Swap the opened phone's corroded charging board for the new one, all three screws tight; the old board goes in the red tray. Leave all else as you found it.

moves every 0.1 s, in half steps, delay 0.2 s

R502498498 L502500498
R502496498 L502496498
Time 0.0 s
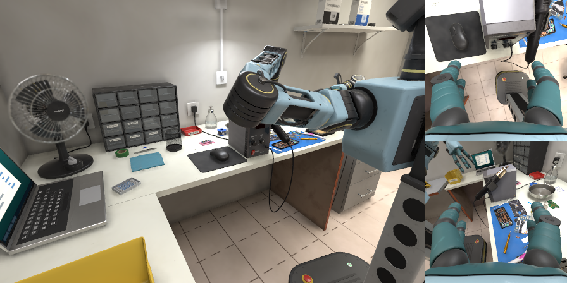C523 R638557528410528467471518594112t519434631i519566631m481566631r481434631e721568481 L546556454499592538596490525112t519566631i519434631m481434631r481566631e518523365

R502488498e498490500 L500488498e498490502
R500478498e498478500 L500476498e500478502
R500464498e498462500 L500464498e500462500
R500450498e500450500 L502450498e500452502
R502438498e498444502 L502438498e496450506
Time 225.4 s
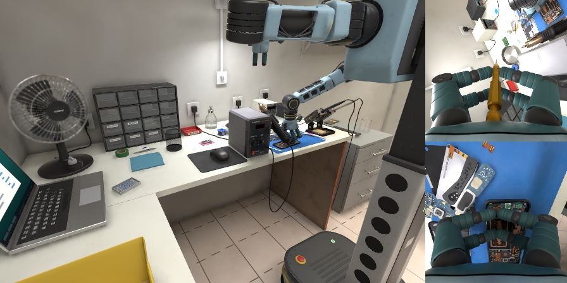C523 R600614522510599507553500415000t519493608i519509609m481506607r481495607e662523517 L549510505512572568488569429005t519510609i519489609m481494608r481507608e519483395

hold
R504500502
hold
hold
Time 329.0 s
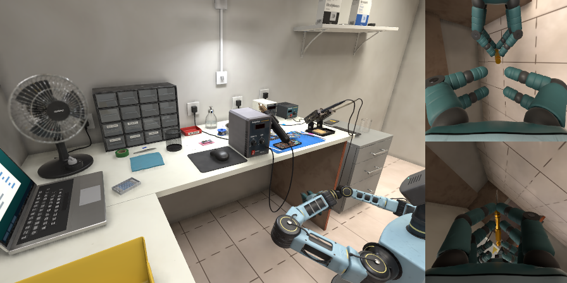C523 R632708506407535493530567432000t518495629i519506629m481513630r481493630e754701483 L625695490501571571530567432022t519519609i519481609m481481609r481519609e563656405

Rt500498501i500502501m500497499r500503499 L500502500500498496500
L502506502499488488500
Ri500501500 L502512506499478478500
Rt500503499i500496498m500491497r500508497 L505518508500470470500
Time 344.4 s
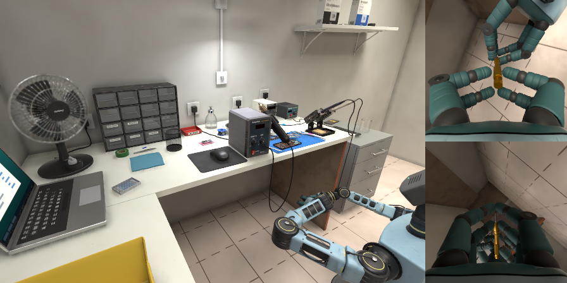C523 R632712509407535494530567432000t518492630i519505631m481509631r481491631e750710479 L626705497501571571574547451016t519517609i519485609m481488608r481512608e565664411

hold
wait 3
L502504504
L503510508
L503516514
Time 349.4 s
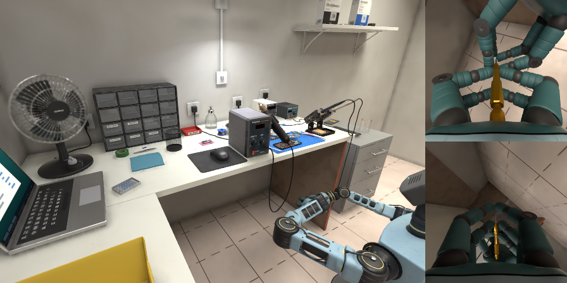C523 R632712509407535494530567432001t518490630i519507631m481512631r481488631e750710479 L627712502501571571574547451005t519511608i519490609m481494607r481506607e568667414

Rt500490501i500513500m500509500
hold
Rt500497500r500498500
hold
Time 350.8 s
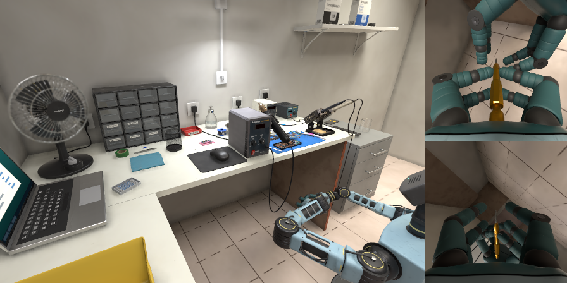C523 R632712509407535494530567432030t518477631i519523631m481523631r481477631e750710479 L627711502501571571574547451005t519511608i519490609m481494607r481506607e567667413

L490462443496506504500
L479474429493512509500
L459506419489524517500
R504502498500506498500 L442542412483536523500
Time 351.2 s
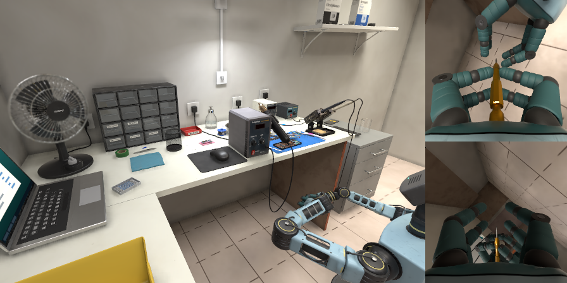C523 R632712509407535494530567432030t518477631i519523631m481523631r481477631e750710479 L626705494502571570572548450005t519511608i519490609m481494607r481506607e564664408

R528520494497530482500 L428568410480544527500
R553540487492558466500e557484486 L424580409478548530500
R575554483487580457500e555496476 L422586409476548530500
R583558483483592455500e530516472 L422588409476550532500
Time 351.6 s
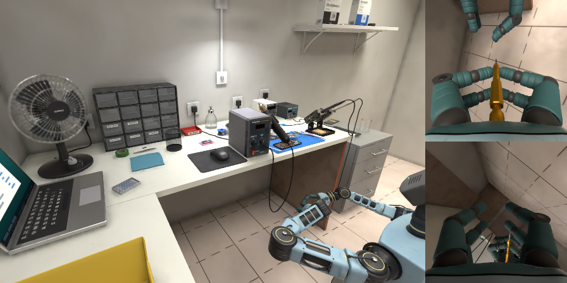C523 R632713509407537497529566431030t518477631i519523631m481523631r481477631e751709479 L619709482505575565559551437005t519511608i519490609m481494607r481506607e559664396

R585556486477596457500e502528474 L422588409476550532500
R586556490471600460500e479536481 L422588409476550532500
R588558490464600464500e463538484 L422588409476548532500
R588560490458600469500e457540485 L424584413476546530500
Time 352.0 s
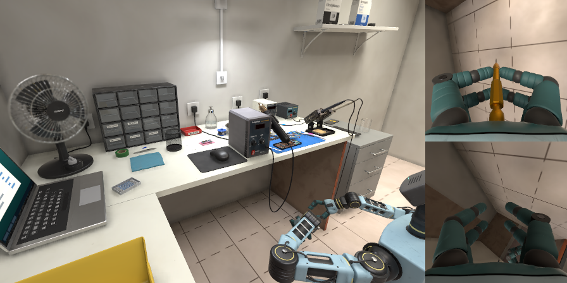C523 R645723506425559530510554417030t518477631i519523631m481523631r481477631e758710475 L606723468507584554530550419005t519511608i519490609m481494607r481506607e555668379

R588562490452598477500 L446562435483534521500
R588564490449598483500 L469534462489520513500
R590566490447598493500
R590566490446598500500
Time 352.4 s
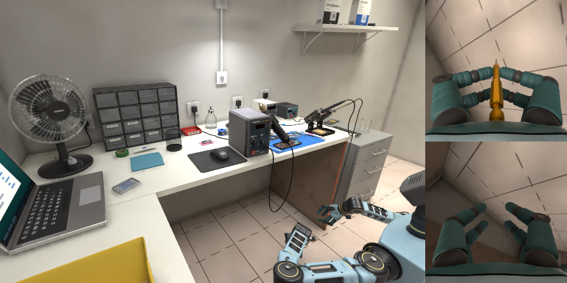C523 R659733506458578546471537412030t518477631i519523631m481523631r481477631e754716472 L594736455506590543501543410005t519511608i519490609m481494607r481506607e555670365

R590566490447598510500
R586564490451592513500
R564548492465568510500
R538528496
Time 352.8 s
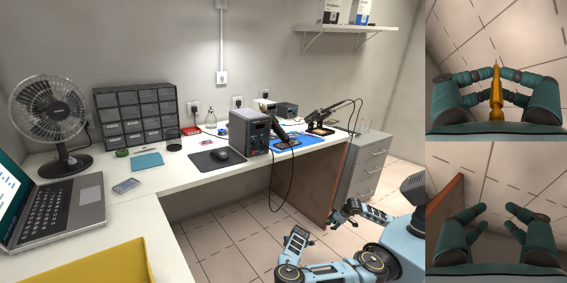C523 R673743504481591537428513431030t518477631i519523631m481523631r481477631e753720466 L593738453505591541497541409005t519511608i519490609m481494607r481506607e556670364

hold
R506504500498506500500
hold
hold
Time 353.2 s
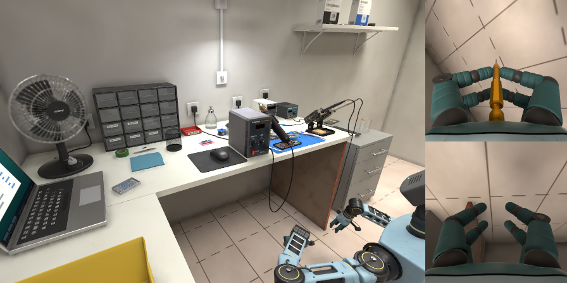C523 R682750503486595528411500454030t518477631i519523631m481523631r481477631e756723461 L593738453505591541497541409005t519511608i519490609m481494607r481506607e556670364

hold
R500496498
R500492498 L500494500
R500486500e496492496 L500486500e500486500
R500478500e496482496 L500476500e500474500
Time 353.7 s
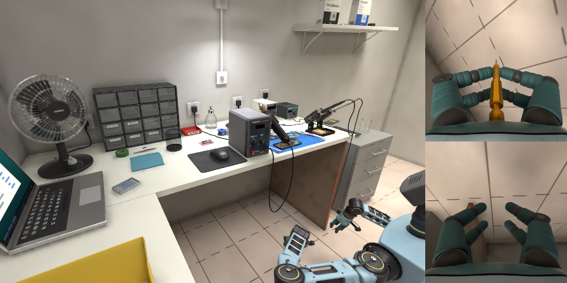C523 R682750503486595528411500455030t518477631i519523631m481523631r481477631e756723461 L593738453505591541497541409005t519511608i519490609m481494607r481506607e556670364

R500468500e498470496 L500468500e500464500
R500460500e500460498 L500460500e500458500
R500452500e500452500 L500452498e500452500
R500444500e498446500 L502444498e500446500
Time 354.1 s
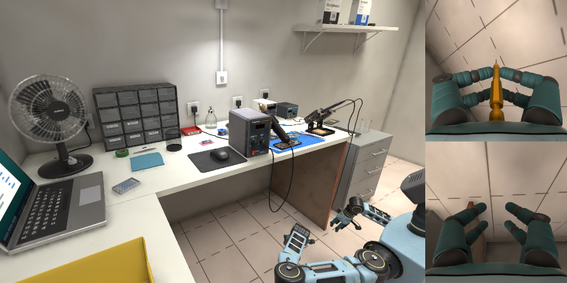C523 R682747503486595528411500455030t518477631i519523631m481523631r481477631e756720461 L593735453505591541497541409005t519511608i519490609m481494607r481506607e556667364

R500436500e498442502 L502436498e500442498
R502430500e498440504 L502430500e500440498
R502432500e498442504 L500432500e500440498
R502438500e498444502 L500438500e500444500
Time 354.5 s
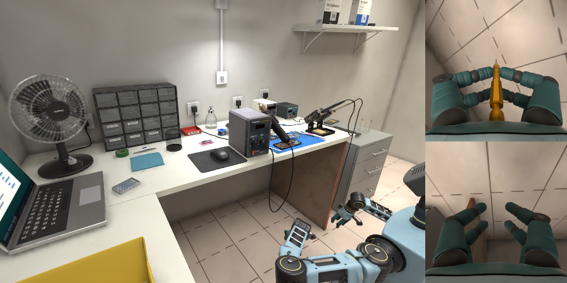C523 R682737503486595528411500455030t518477631i519523631m481523631r481477631e756710461 L593725452505591541497541409005t519511608i519490609m481494607r481506607e556657364

R500442498e498446500 L500442500e500444500
R500444498e498444500 L500444500e500446500
R500444498e498444500 L500442500e500444500
R500446500e500444500 L500444500e500444500
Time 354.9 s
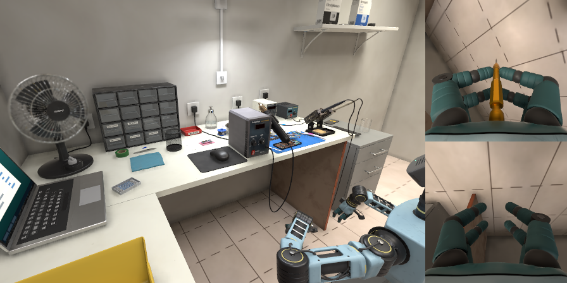C523 R682727503486595528411500455030t518477631i519523631m481523631r481477631e755701461 L593715453505591541497541409005t519511608i519490609m481494607r481506607e556648364

R500444500e500444500 L502442500e500444500
R500444500e500444500 L502444500e500444502
R500442500e500444500 L502442500e500444500
R502442500e500444500 L500444498e500444500
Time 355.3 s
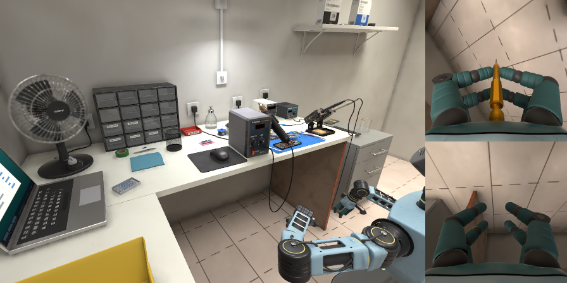C523 R682718503486595528411500455030t518477631i519523631m481523631r481477631e755692461 L593706453505591541497541409005t519511608i519490609m481494607r481506607e556639364

R502444500e500444500 L500444498e500444500
R502444500e500444500 L500444498e500444500
R500446498e500444500 L502444500e500444502
R500446498e500444500 L502444500e500444502
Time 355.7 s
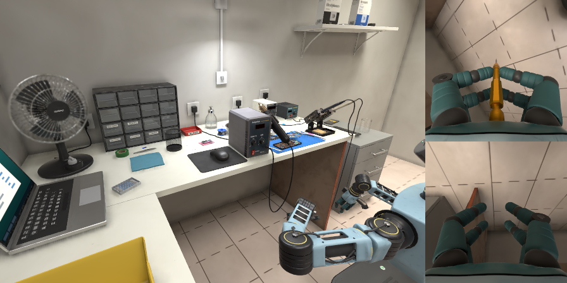C523 R682709503486595528411500455030t518477631i519523631m481523631r481477631e756684461 L593698452505591541497541409005t519511608i519490609m481494607r481506607e556630364

R500446498e500444500 L502444500e500444502
R500442500e498444502 L500442500e500444500
R500440500e498444502 L500442500e500444500
R500442500e498444500 L500442500e500444500
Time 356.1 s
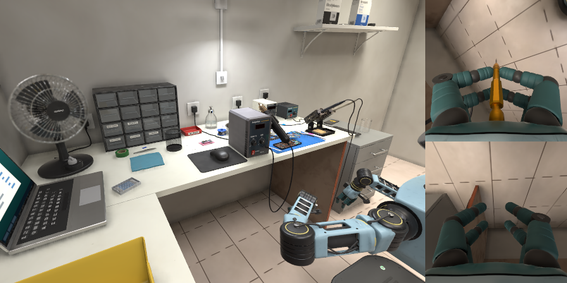C523 R682702503486595528411500455030t518477631i519523631m481523631r481477631e756677461 L593690453505591541497541409005t519511608i519490609m481494607r481506607e556624364

R502444500e500444500 L500444500e500444500
R502446500e500446500 L500444498e500444500
R502446500e500446500 L502446498e500446500
R500446498e498446500 L502446498e500446500
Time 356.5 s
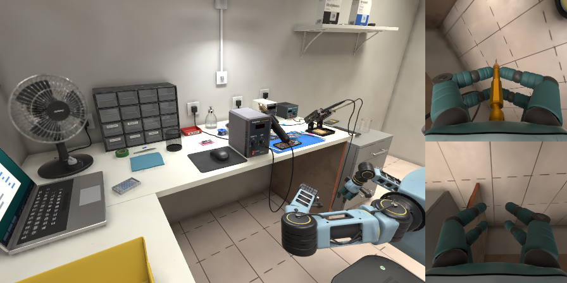C523 R682693503486595528411500455030t518477631i519523631m481523631r481477631e755668461 L593681453505591541497541409005t519511608i519490609m481494607r481506607e556615364

R500442498e498444500 L502444500e500446500
R500444498e498444500 L500444500e500444502
R502442500e498444500 L500442500e500444500
R502442500e498444500 L500442500e500444500
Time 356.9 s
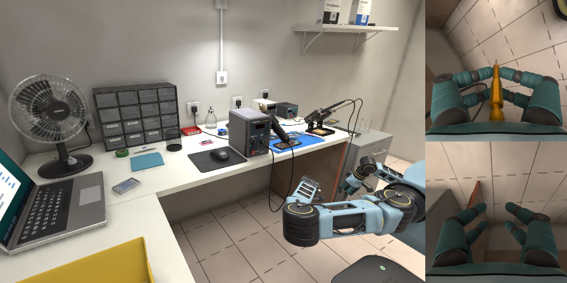C523 R682684503486595528411500455030t518477631i519523631m481523631r481477631e756659461 L593673453505591541497541409005t519511608i519490609m481494607r481506607e556606364

R502442500e500444500 L502442500e500444500
R500444500e500444500 L502442498e500444500
R500446500e500444500 L502444498e500444500
R500444500e500444500 L500444498e500444500
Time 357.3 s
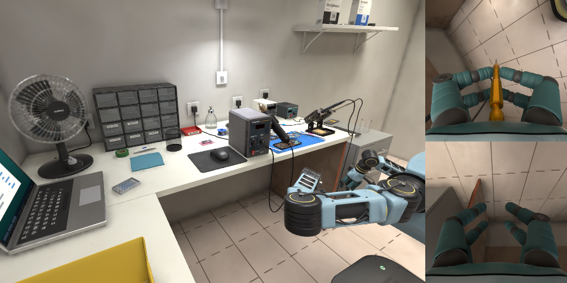C523 R682675503486595528411500455030t518477631i519523631m481523631r481477631e756651461 L593664453505591541497541409005t519511608i519490609m481494607r481506607e556598364

R500444498e500444500 L500444500e500442502
R502444498e500444500 L500444500e500444502
R502444498e500444500 L502444500e500444502
R502444500e500444500 L502444500e500444500
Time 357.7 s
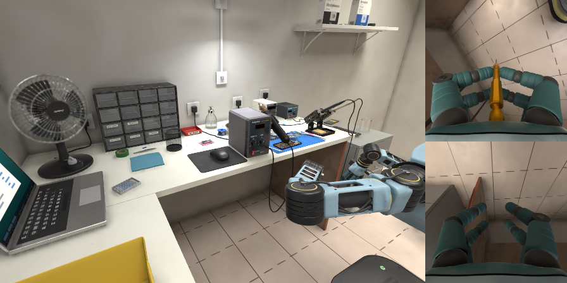C523 R682666503486595528411500455030t518477631i519523631m481523631r481477631e756639461 L593654453505591541497541409005t519511608i519490609m481494607r481506607e556586364

R500444500e498444500 L502444498e500444500
R500446500e500444500 L502446498e500444502
R500452498e500444498 L500452498e500446502
R502460498e502450496 L500458500e500452504
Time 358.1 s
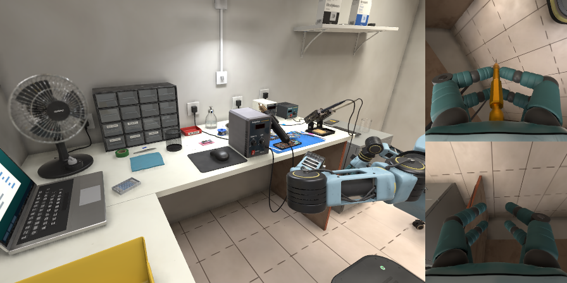C523 R682657503486595528411500455030t518477631i519523631m481523631r481477631e756631461 L593645453505591541497541409005t519511608i519490609m481494607r481506607e556578364

R502470500e502462496 L500468500e500462502
R502478500e500476498 L500476500e500474502
Re498488500
hold
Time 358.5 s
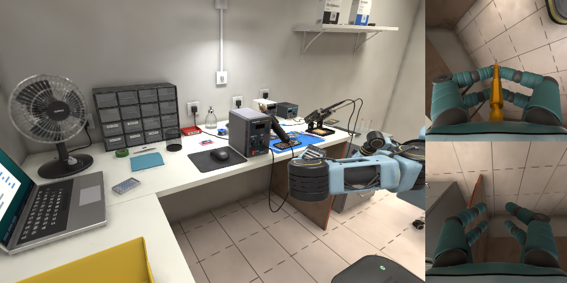C523 R682651503486595528411500455030t518477631i519523631m481523631r481477631e756625460 L593639453505591541497541409005t519511608i519490609m481494607r481506607e556572364

hold
hold
R500496498 L502496498
R500492498e498492502 L502492498e500494500
R500484500e500484502 L502484498e500486500
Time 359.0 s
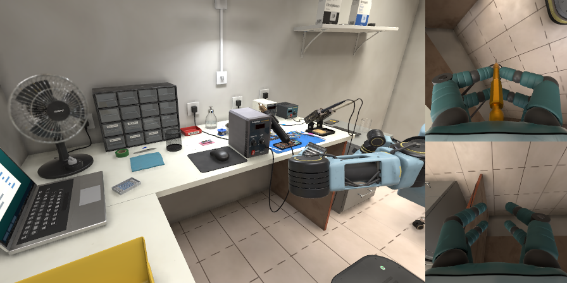C523 R682650503486595528411500455030t518477631i519523631m481523631r481477631e756623460 L593638453505591541497541409005t519511608i519490609m481494607r481506607e556570364

R502474500e500474502 L502474500e500476502
R502466500e500466500 L502466500e500466502
R502456498e500456500 L502456500e500456502
R502446498e498450500 L500446498e500448500
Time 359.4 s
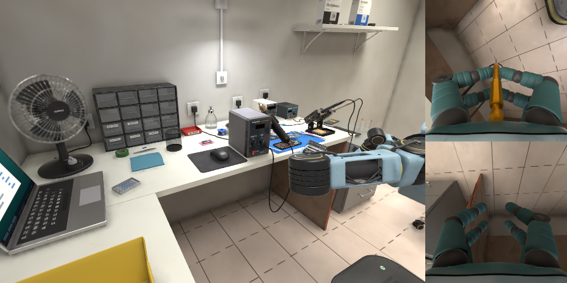C523 R682647503486595528411500455030t518477631i519523631m481523631r481477631e756620461 L593635453505591541497541409005t519511608i519490609m481494607r481506607e556567364

R500438498e496446502 L500436498e500444498
R500432500e496444504 L500432498e500442498
R500432500e496442504 L502432500e500442500
R502438500e498442502 L502438500e500442500
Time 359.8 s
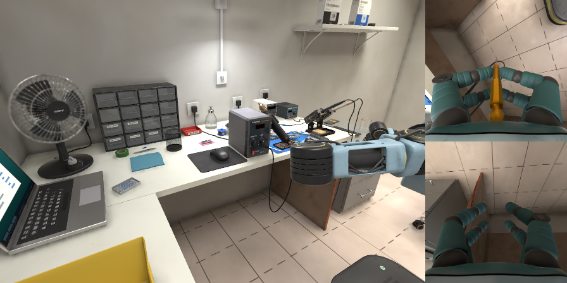C523 R682638503486595528411500455030t518477631i519523631m481523631r481477631e756612461 L593625453505591541497541409005t519511608i519490609m481494607r481506607e556559364

R502442498e500442502 L502442500e500444502
R502444498e500444502 L502444498e500444500
R502444498e498446500 L502444498e500446500
R502444500e498446500 L502442498e500446500
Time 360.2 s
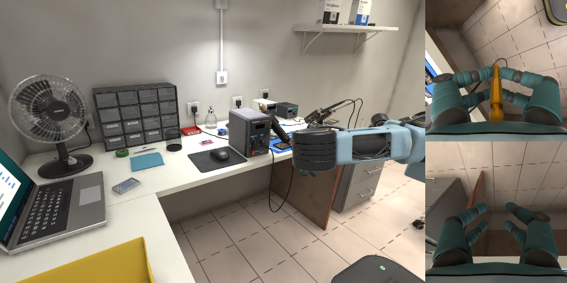C523 R682628503486595528411500455030t518477631i519523631m481523631r481477631e756603461 L593616453505591541497541409005t519511608i519490609m481494607r481506607e556550364

R500444500e498446500 L502444500e500446502
R500442500e498444502 L502442500e500444502
R500444498e498444502 L500444500e500444502
R502444498e500444500 L500444498e500444500
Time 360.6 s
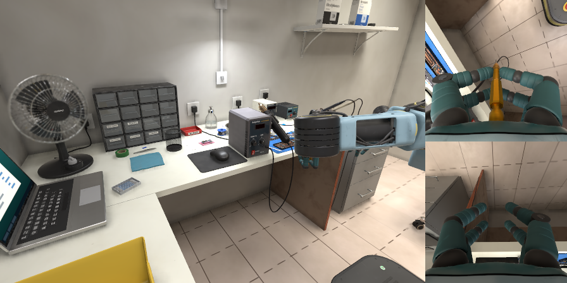C523 R682619503486595528411500455030t518477631i519523631m481523631r481477631e755594461 L593607453505591541497541409005t519511608i519490609m481494607r481506607e556541364

R502446498e500444500 L500446498e500444500
R502446500e500444500 L502444498e500444502
R502442500e498444502 L502442500e500444502
R502442500e498444502 L502442500e500444502
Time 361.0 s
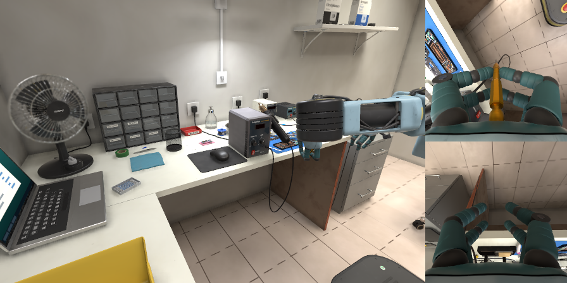C523 R682612503486595528411500455030t518477631i519523631m481523631r481477631e756588461 L593600453505591541497541409005t519511608i519490609m481494607r481506607e556535364

R502442498e498444500 L502442500e500444500
R502444498e498444500 L502444498e500444500
R500446498e498444500 L502444498e500444500
R500444498e498444500 L502442498e500444500
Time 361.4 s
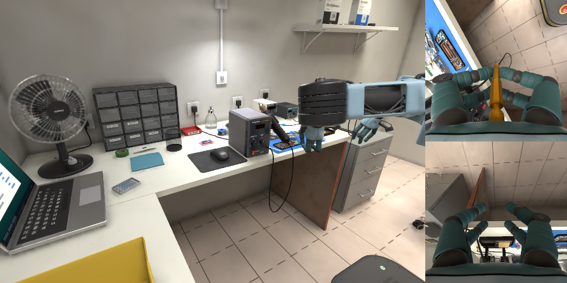C523 R682602503486595528411500455030t518477631i519523631m481523631r481477631e756577461 L593590453505591541497541409005t519511608i519490609m481494607r481506607e556524364

R502444500e498444500 L502444498e500444502
R502442500e498444500 L502442498e500444500
R502442500e498444502 L502442498e500444500
R502444498e498444500 L500444500e500444502
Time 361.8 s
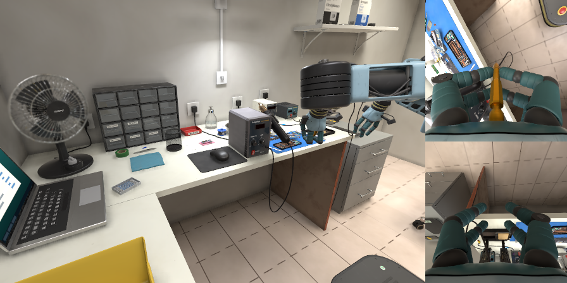C523 R682593503486595528411500455030t518477631i519523631m481523631r481477631e756568461 L593581453505591541497541409005t519511608i519490609m481494607r481506607e556515364

R502444498e500444500 L500444500e500444502
R502442498e498444500 L500442500e500444502
R502444498e498444500 L502444498e500444502
R502444498e498444502 L502444498e500444500
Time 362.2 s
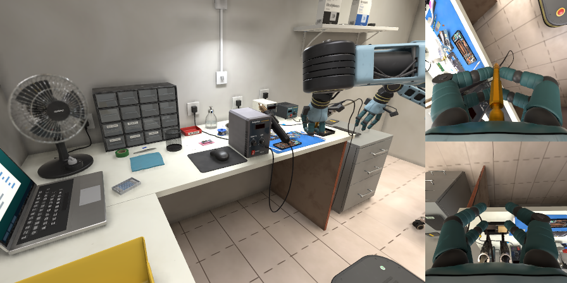C523 R682584503486595528411500455030t518477631i519523631m481523631r481477631e756559461 L593572453505591541497541409005t519511608i519490609m481494607r481506607e556506364

R502446498e498444502 L502444498e500446502
R502444500e498444502 L502444498e500446502
R500444500e498444500 L502444498e500444502
R500444500e498444500 L502444500e500442502
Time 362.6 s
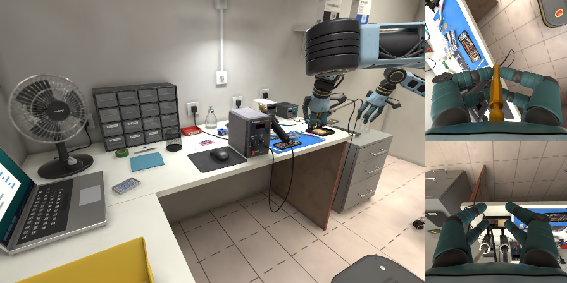C523 R682575503486595528411500455030t518477631i519523631m481523631r481477631e756550461 L593563453505591541497541409005t519511608i519490609m481494607r481506607e556497364

R500448498e500444498 L502448500e500444502
R502456498e502444496 L502454500e500446504
R502464498e502456496 L502464498e500456504
R502474498e500468498 L502474498e500468502
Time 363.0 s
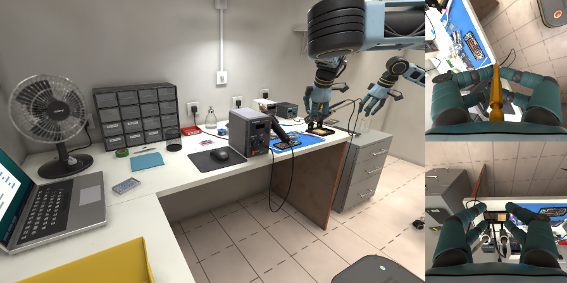C523 R681568503486595528411500455030t518477631i519523631m481523631r481477631e756544461 L593556453505591541497541409005t519511608i519490609m481494607r481506607e556491364

L500484498
hold
R502496500
hold
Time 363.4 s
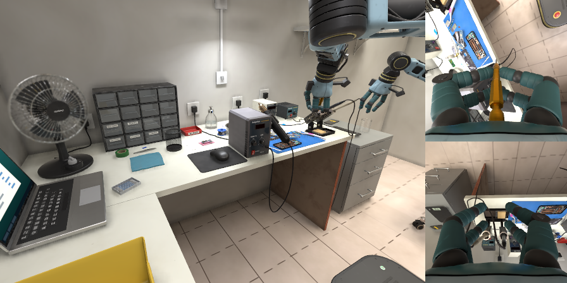C523 R681564503486595528411500455030t518477631i519523631m481523631r481477631e756537460 L593552453505591541497541409005t519511608i519490609m481494607r481506607e556485364

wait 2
R501456508506500504500 L497456510508504499500
R497414518510500505500 L491416521518506501500
R494378526517498509500 L486382531524508500500
R494366528519498509500e486460563 L484370533528510500500
